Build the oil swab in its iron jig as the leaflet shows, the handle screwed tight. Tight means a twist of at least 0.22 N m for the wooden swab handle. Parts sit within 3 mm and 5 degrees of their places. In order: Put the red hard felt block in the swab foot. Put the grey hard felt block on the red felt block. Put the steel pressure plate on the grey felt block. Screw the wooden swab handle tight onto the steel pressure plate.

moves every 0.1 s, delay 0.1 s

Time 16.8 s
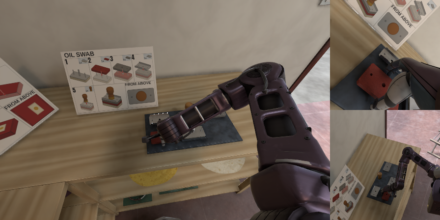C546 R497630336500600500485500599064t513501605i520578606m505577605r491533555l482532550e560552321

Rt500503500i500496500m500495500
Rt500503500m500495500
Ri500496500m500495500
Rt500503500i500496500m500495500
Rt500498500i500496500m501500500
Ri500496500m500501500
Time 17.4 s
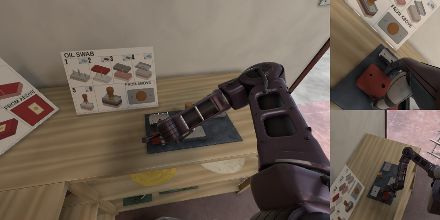C546 R497630336500600500485500599054t513504605i520571606m505570605r491533555l482532550e560552321

Ri500496500
Rt500504500i500500499m500497500
Rt500512500i500498500m500494499r500501498l500501499
Rt501517499i500495499m500492498r500500497l501500498
Ri499493500l501500498
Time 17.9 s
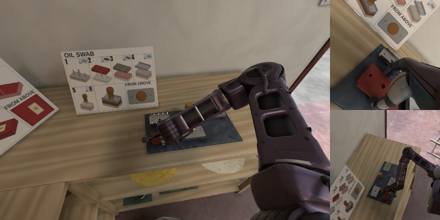C546 R497630336500600500485500599052t513504605i520570605m505569605r492534554l482533549e560552321

Rt501515499i499491499m500491498r500500498l501500498
Rr500500498l500500498
R501494499r500500498l500500498
R504485500r500500498l500500498
R513475502
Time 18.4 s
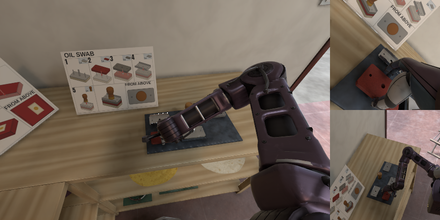C546 R498628336500600500485500599051t513505605i520569605m505569605r492533551l482533546e560552321

R526469504t500516499i500493500r500501498l500501498
R538470506
R546476506
R549484507e553501465
R550491508r500501499l500501499e553515460
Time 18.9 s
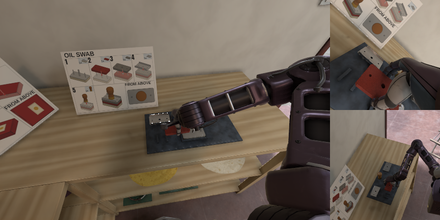C546 R515615339499600500485500599051t513505605i520569605m506569605r492534549l482534544e578544312

R543499507e543516464
R531506505e526514475
R516508503e513509487
Rt501516499r500501499e504507495
R501501500
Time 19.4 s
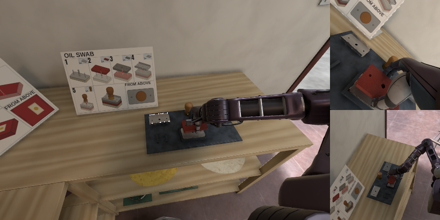C546 R531616342500600500485500599051t513505605i520569605m506569605r492535548l482535543e596550298

hold
hold
R499501500500500501500
R500502501500500503500
R500503500
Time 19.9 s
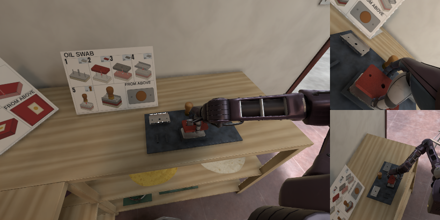C546 R531616342499600500485500599051t513505605i520569605m506569605r492536547l482535543e596550297

R500504500
R498506499
R498507499
R499507499
R500507500
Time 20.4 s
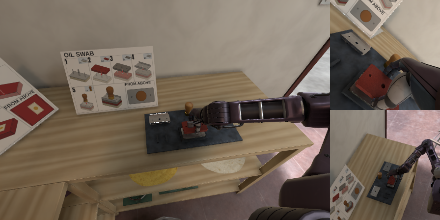C546 R531619342497600500485500599051t513505605i520569605m506569605r492536547l482535543e597551297

R500509499
R499511499
R499512499
R499512499
R499510499
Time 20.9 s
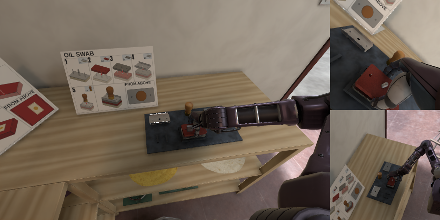C546 R531624342497600500485500599051t513505605i520569605m506569605r492536547l482535543e596553298

R499508500e500507499
R499504500
R500501499500500500500
hold
hold
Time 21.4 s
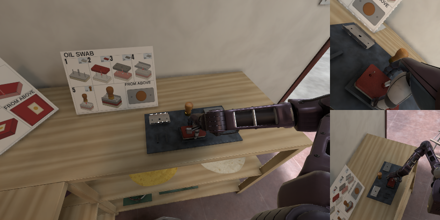C546 R531627342497600500485500599051t513505605i520569605m506569605r492536547l482535543e595556298

R499500500t502516499i499492499m499492499
Rt501508500i499496500m500496500
Rt499500500i501500500m501500500
Rt499498500i500502500m500502500
Rt500496500i500504500m500504500
Rt500493500i500511500m500510500r500500501l500500501
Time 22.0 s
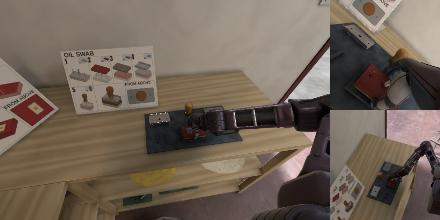C546 R531627342497600500484500599054t513503605i520570606m506570605r492536547l482535543e595556299

Ri500509500m500509500r500497503l501498502
Rt500499500r500498505l500498504
Rr500499503l500499503
Rr500500502l500500502
R499499499r500500502l500501503
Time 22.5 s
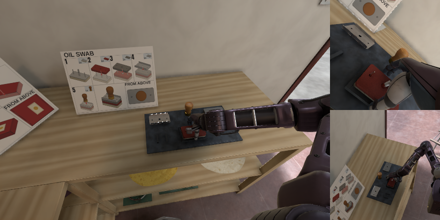C546 R531627342497600500484500599068t513499605i520580606m506580605r492534551l482533546e595556299

R500494500
R503486503r500500502l500500501
R510481510r500500502l500500501
R520479519r500500502l501499501
R528482526500500499500
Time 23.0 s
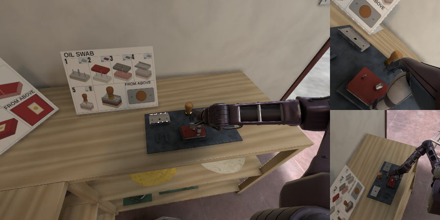C546 R534622345497600500485500599068t513499605i520580606m506580605r492534554l482533549e597554297

R533488530
R533494532500500499500
R533498532
R534502532501501498500
R534505532e496497504
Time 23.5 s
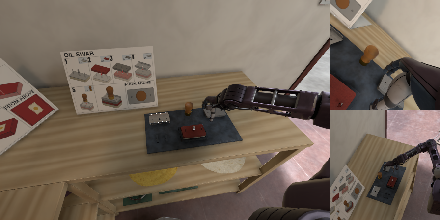C546 R551618361498600499484500599068t513499605i520580606m506580605r492534555l482533550e601553292

R529507528
R520507520
R511506510500500499500
R504503503
hold
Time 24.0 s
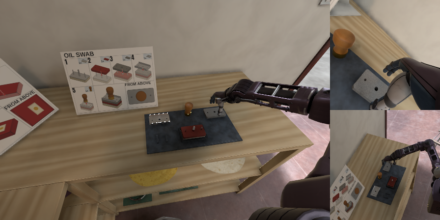C546 R562622371500600500485500599068t513499605i520580606m506580605r492534555l482533550e598552294

hold
hold
hold
R500506499
R500513499
R500516499
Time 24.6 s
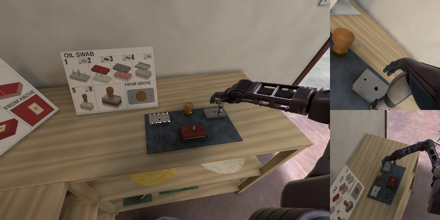C546 R563623371500600500485500599068t513499605i520580606m506580605r492534555l482533550e598553295

R500515499
R499511499
R499508499
hold
hold
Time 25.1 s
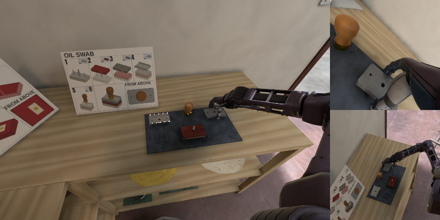C546 R563629371500600500485500599068t513499605i520580606m506580605r492534555l482533550e597555296

hold
Rt500505500i500496500m500495500
hold
Ri500496500m500495500
Rt499504500i500496500m500495500
Rt499504500i500496500m500495500
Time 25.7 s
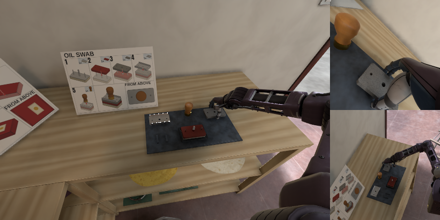C546 R563630371500600500485500599060t513503605i520576606m506575605r492534555l482533550e597555296

Rt500504500i500496500m500495500
Rt500499500i500496500m499500500
Ri500496500
Rt500502500i500500499m500499500
Rt501510500i500498500m500495499r500500499l500500499
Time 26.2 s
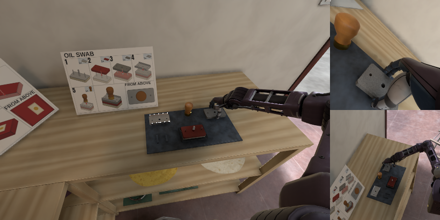C546 R563630371500600500485500599055t512504605i520571605m505572605r492534555l482533550e597555296

Rt501516499i499496500m500493499r500500497l500500498
Rt501516499i499493500m500492499
Rt500516499i499492500m500491499l501500498
Ri500491500r500500498l501500498
R498498499r500500498
R496491496r500500498l500500498
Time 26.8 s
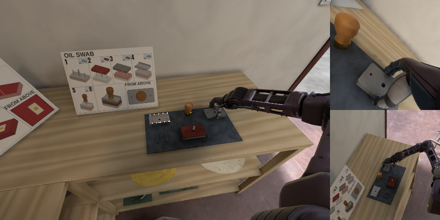C546 R563630371500600500485500599051t513507605i520571605m505571605r492533552l483533547e597555296

R491483492
R482478483i499493499r500500498l500500498
R474476475
R468478470
R466482468r499501499l500501499
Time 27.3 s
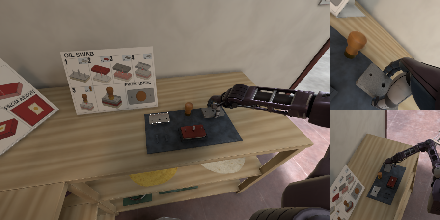C546 R556622365500600500485500599051t512506605i520570605m505570605r492533549l482533544e600553293

R465486468500500500500
R465488467
R465492467e494496507
R466496467r500501499l500501499e491495511
R473501475
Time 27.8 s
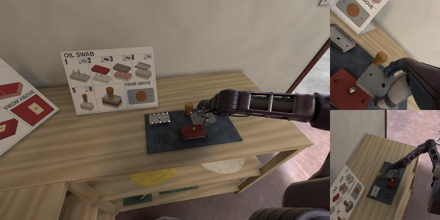C546 R539615349500600501485499599051t512506605i520570605m505570605r491534548l482534544e600552293

R482505484
R492505493
hold
R499500499
hold
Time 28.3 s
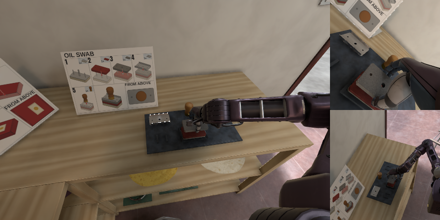C546 R532616342500600500485500599051t512506605i520570605m505570605r492535547l482535543e597552297

hold
R499501500500500499500
R499502499500499499500
R499504499
R499504499
R499506500
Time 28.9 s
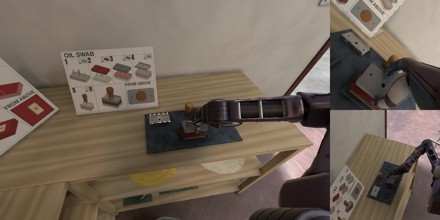C546 R531617342501600500484500599051t512506605i520570605m505570605r492535547l482535543e596552297

R499507499t502517499r500501499
R499507499
R499506499
R499508499
R499510499
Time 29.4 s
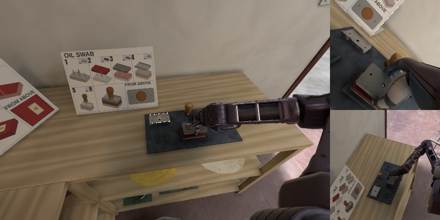C546 R531621342501600500484500599051t513507605i520571605m505570605r492536547l482535543e596553298

R499509500
R499507500
R499504500t500516498
hold
R500500499
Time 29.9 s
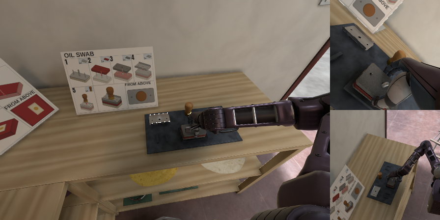C546 R531625342501600500484500599051t513507605i520571605m505570605r492536547l482535543e595555299

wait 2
Rt500508500i500496500m500496499
Rt500499500i500499500m500499500
Rt500498500i500502500m500502500
Rt500496500i500504500m500504500
Rt500493500i500509500m500509500r500500501l500500501
Rr500498505l500498504
Rt500497500i500504500r500499504l500499503
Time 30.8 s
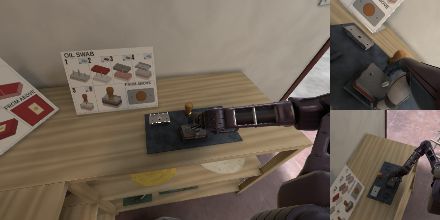C546 R531625342501600500484500599061t513502605i520575605m505575605r492536547l482535543e595555299

Rm500501500r500499503l501498503
Rr500500502l501499504
hold
R496494501r500500502
R492485503r500500502
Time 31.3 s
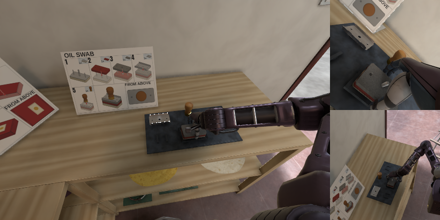C546 R531625342501600500484500599068t513499604i520580605m505580605r492534552l482532549e595555299

R480480509
R465482517r500500502
R452489524
R448498526500501500500e451494536
R448504526e449497532
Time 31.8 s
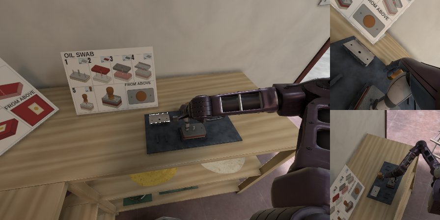C546 R519618348501600500484500599068t513499604i520580605m505580605r492534555l482532550e585552308

R448508526
R455509521
R467508515
R481504509
R492502503
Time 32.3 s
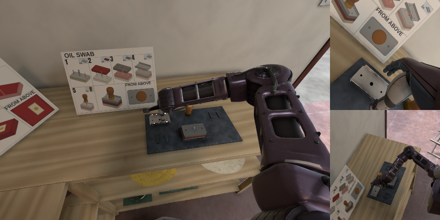C546 R496622360501600499485501599068t513499604i520580605m505580605r492534555l482532550e561553321

hold
hold
hold
R500506499
R500513499
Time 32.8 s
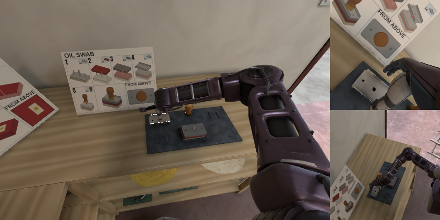C546 R494622361500600500485500599068t513499604i520580605m505580605r492534555l482532550e559554321

R500516499
R500514499
R499511499
R499508499
hold
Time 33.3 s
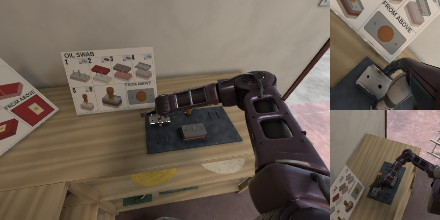C546 R494629361500600500485500599068t513499604i520580605m505580605r492534555l482532550e558558322

hold
hold
Rt500505500i500495500m500495500
hold
Rt500505500i500495500m500495500
Rt500505500i500495500m500495500
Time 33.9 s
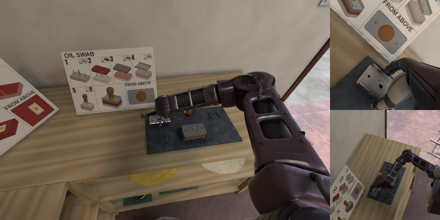C546 R494630361500600500485500599060t513503605i520575605m505575606r492534555l482532550e558558322

Rt500505500i500495500m500495500
Rt500505500i500495500m500495500
Rt500501500i500499500m500499500
Rt500507500i500497500m500497499
Rt500513500i499494500m500495499r500500497l500500498
Rt501517499i499493500m500493499
Rl501500498
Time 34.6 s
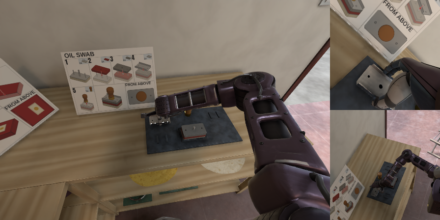C546 R494630361500600500485500599052t513507605i520571605m505571605r492534554l482532549e558558322

Ri500492500m500492499r500500498l501501498
R502495498r500500498
R506487496r500500498l500500498
R514480491
R524475485r500500498l500500498
R534476481
